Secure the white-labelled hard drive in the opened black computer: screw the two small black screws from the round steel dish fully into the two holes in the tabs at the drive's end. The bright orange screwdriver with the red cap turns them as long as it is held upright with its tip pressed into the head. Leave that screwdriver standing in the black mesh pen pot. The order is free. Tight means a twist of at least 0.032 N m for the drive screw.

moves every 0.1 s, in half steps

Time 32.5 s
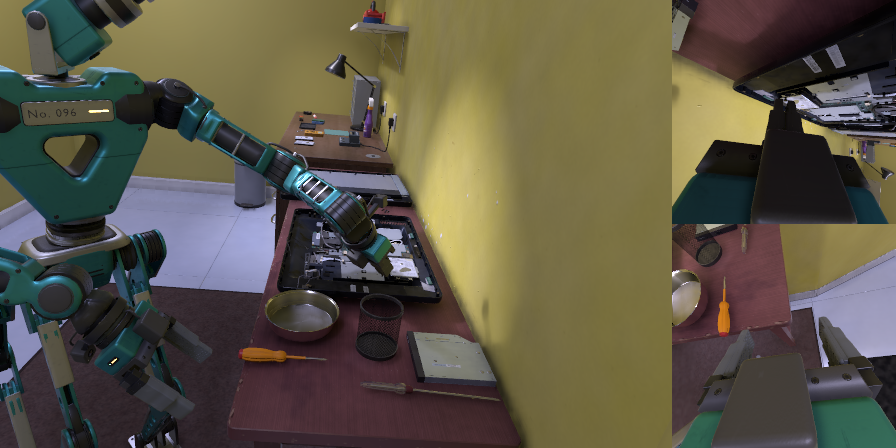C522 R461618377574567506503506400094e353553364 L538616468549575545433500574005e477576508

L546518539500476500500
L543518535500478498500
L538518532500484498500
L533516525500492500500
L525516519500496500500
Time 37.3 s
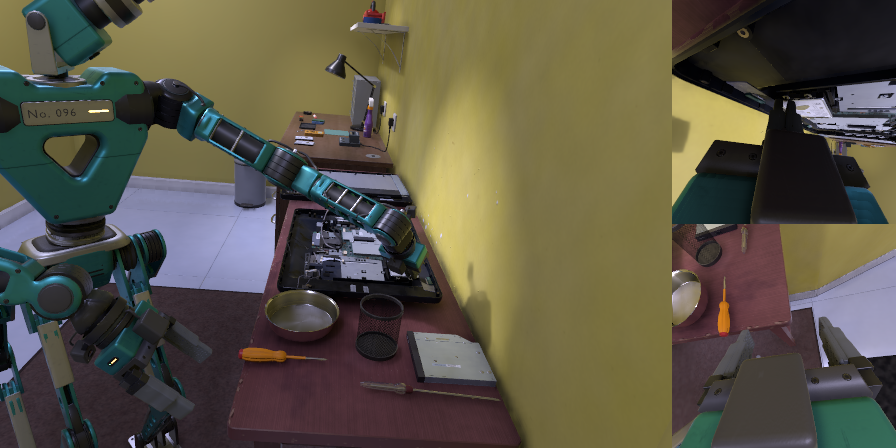C522 R461618377574567506503506400094e353553364 L558628489540574554419500559005e478573501

L502496500
L502494500503504503500
L502496500506510507500
L501498498509516510500
L503500497511518510500
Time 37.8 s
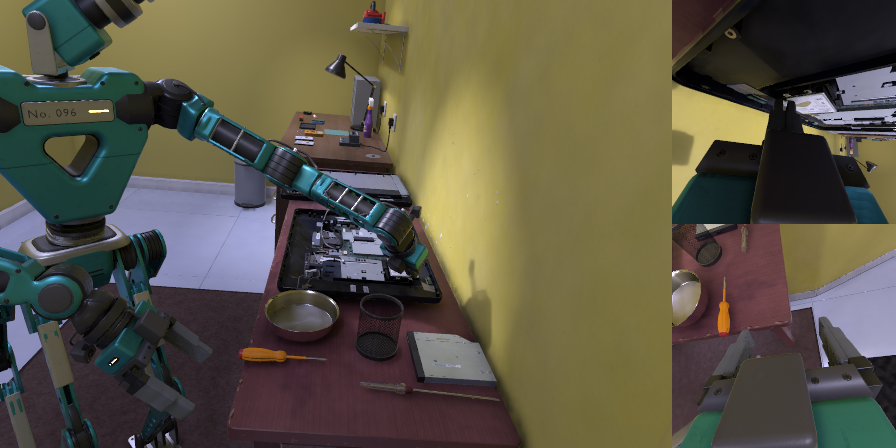C522 R461618377574567506503506400094e353553364 L559627489540574554425492566005e478572501

L501500498508514508500
L501502498506510507500
L502502500503506505500
L500502500
hold
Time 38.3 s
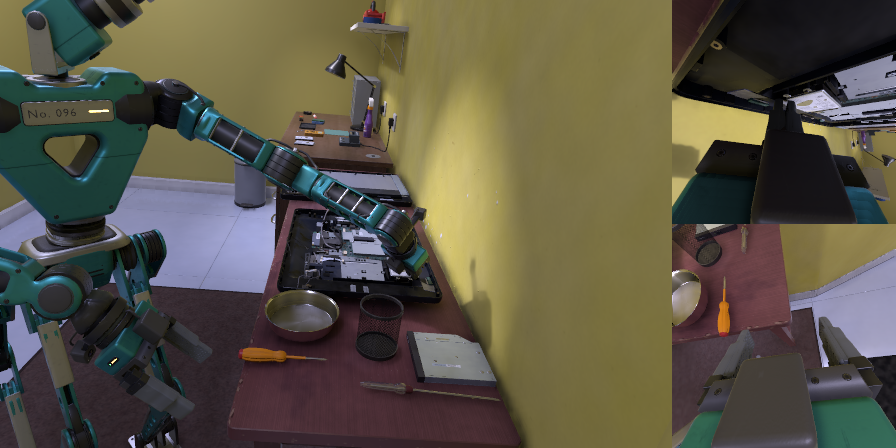C522 R461618377574567506503506400094e353553364 L559627488540574554430486570005e478572499

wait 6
L500502500
hold
hold
L500500498
hold
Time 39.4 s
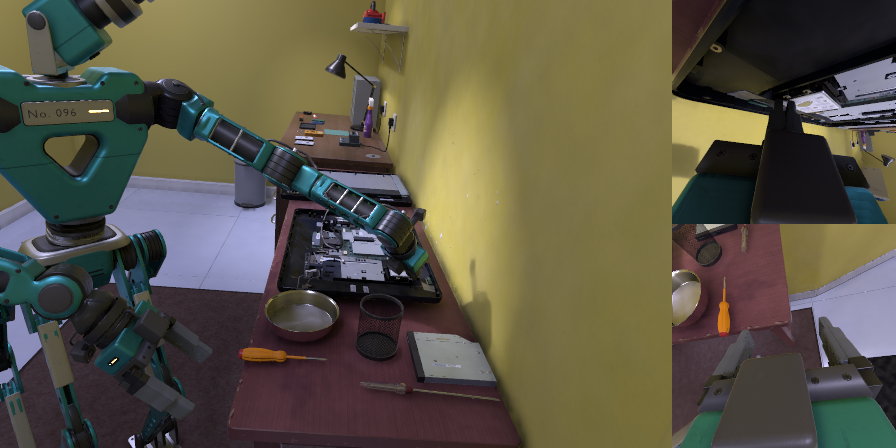C522 R461618377574567506503506400094e353553364 L559627488540574555430486570005e478572499

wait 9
L500502502
hold
L499504502
hold
L500504500
hold
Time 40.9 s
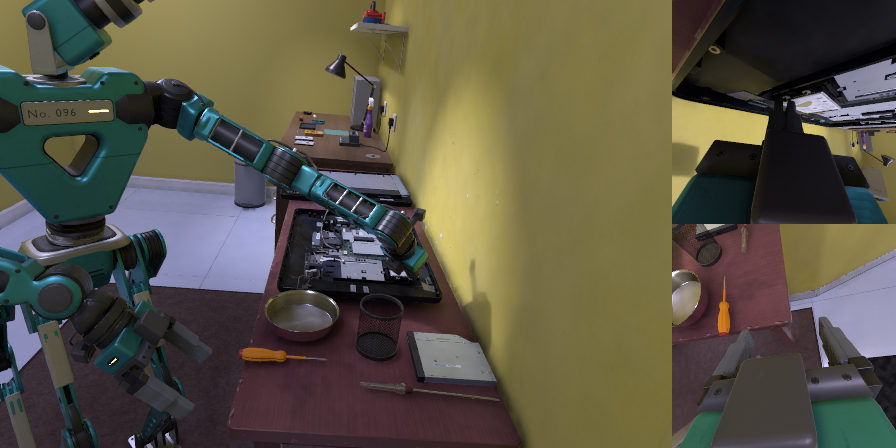C522 R461618377574567506503506400094e353553364 L559628488540574555430486570005e478572499

hold
hold
hold
L500502500
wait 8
L500500500
